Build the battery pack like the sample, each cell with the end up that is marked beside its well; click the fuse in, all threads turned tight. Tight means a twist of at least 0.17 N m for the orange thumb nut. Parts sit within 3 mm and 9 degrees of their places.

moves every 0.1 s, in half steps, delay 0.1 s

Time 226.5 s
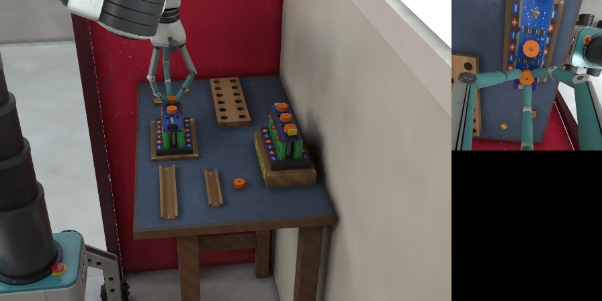C533 R463678582500600500411500546019t500484699i514508699m487509699e457588492

R499498502500632500500e488534492
R498498501498634499500i490494496m509491496
R498498501498634499500
R498498499500634500500
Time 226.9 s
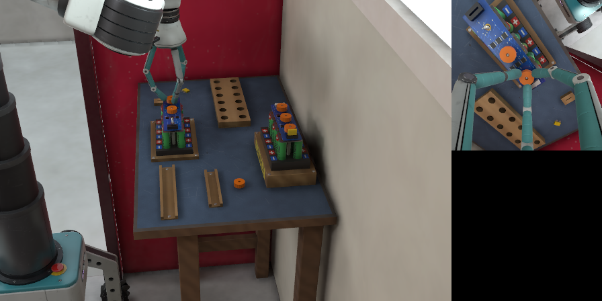C533 R463678582500600500471500596019t500484699i514508699m487509699e454594492

R498498499500634500500e485534494
R498498501500634500500
R498498501498634499500
R498498501500634500500t500509497i488493496m510489496
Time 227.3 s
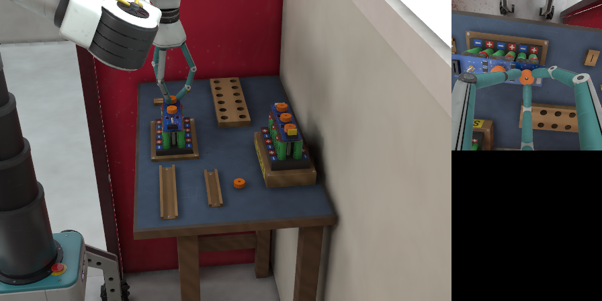C533 R463678582500600500548500588019t500484699i514508699m487509699e452601491

R498498501500634500500t500508497i490494496m508490496
R498496501500632500500e479538500
R498496501500632500500t500508498
R498496501498632499500
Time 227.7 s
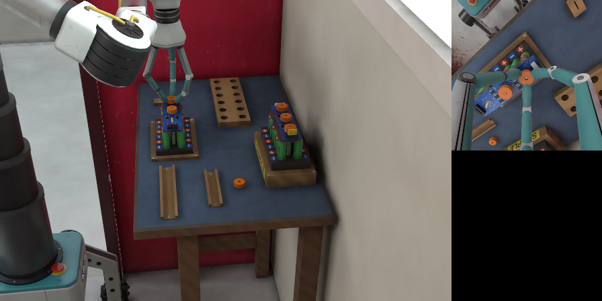C533 R463678582500600500596500528019t500483699i514507699m486508699e448608491

R498498501500634500500
R498498501500634500500e475542508
R498496501500634500500
R498496501498634499500
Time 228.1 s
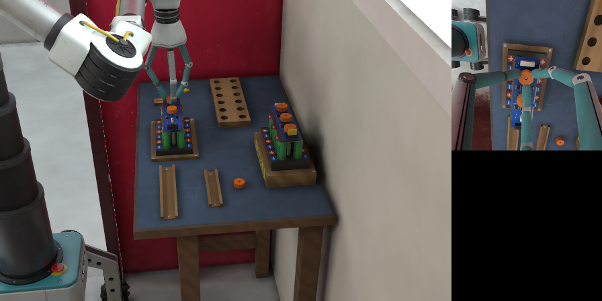C533 R463678581500600500587501451019t500483699i513507699m486508699e443616493

R497496503498626499500
R497496503500590500500
hold
Rt500510497i489492496m512490496
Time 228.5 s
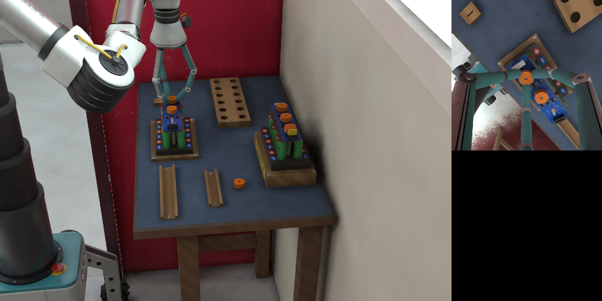C533 R463678581499600500545501411019t500483699i513508699m486508699e439622495

Rt500509497i492494497m509492496
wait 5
R497496503
hold
hold
R497494503498492499500t500504499i496496499m505496499e507490496
R497492503500478500500t500499500i500499500m500499500e512484493
